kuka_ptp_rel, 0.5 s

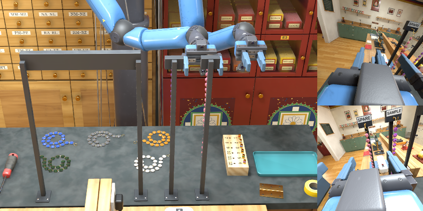R joints -54 33 76 -78 -59 68, 623 206 392, 100 -5 0, -5 -100 0, 94. L joints 27 6 118 46 -44 -37, 620 367 398, 100 -5 0, -5 -100 0, 34. Torso joints 804. Base. Camera 1995 -48 1213, -82 7 -57, 8 100 1

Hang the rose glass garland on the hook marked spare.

END
